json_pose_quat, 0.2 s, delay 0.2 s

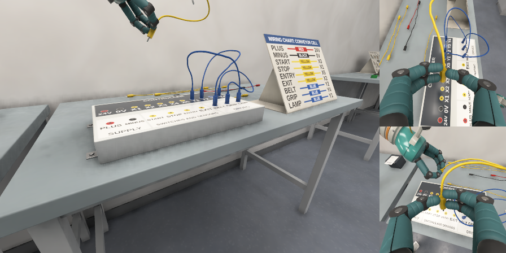R 614 4 1121, 56 57 -60, 71 -71 -1, 5, tips 0 -13 130, 12 8 130, -12 12 131. L 705 99 1056, 36 -58 -73, -85 -53 1, 5, tips 0 13 131, 12 -8 131, -12 -11 132. Base. Head 0 23. Camera 193 0 983, 92 0 -39, 0 -100 0
{"right": {"position": [0.614, 0.004, 1.121], "rotation": [0.174, -0.828, -0.342, -0.409], "gripper": 0.005, "thumb": [0.000, -0.013, 0.130], "index": [0.012, 0.008, 0.130], "middle": [-0.012, 0.012, 0.131]}, "left": {"position": [0.705, 0.099, 1.056], "rotation": [0.182, 0.815, -0.447, 0.320], "gripper": 0.005, "thumb": [0.000, 0.013, 0.131], "index": [0.012, -0.008, 0.131], "middle": [-0.012, -0.011, 0.132]}, "base": [0.000, 0.000, 0.000], "head": [0.001, 0.401]}

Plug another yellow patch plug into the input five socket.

{"right": {"position": [0.614, 0.005, 1.121], "gripper": 0.000, "thumb": [0.000, 0.006, 0.116], "index": [0.012, -0.006, 0.121], "middle": [-0.012, -0.005, 0.121]}, "left": {"gripper": 0.000, "thumb": [0.000, -0.006, 0.116], "index": [0.012, 0.007, 0.121], "middle": [-0.012, 0.008, 0.120]}, "base": [-0.009, 0.018, -0.013]}
